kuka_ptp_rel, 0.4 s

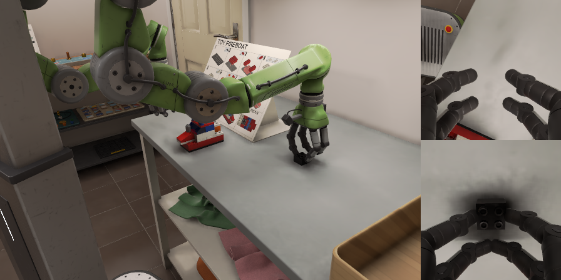R joints 26 -13 64 50 136 125 41, 459 -385 21, 0 0 -100, 36 93 0, 25, tips 19 -20 146, 18 21 147, -18 5 141, -18 -5 141. L joints -14 -32 70 76 119 149 -37, 410 116 76, 0 0 -100, 99 17 0, 30, tips 19 23 146, 18 -23 146, -18 -22 146, -18 23 146. Torso joints 707. Base. Camera -314 -684 469, 69 58 -44, 61 -79 -7

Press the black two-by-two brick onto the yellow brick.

R: PTP_REL {A1 0.03, A2 -0.84, A3 4.51, A4 -0.44, A5 -3.40, A6 5.35, A7 -3.43}
R: GRIP(10.2)
L: GRIP(30.4)
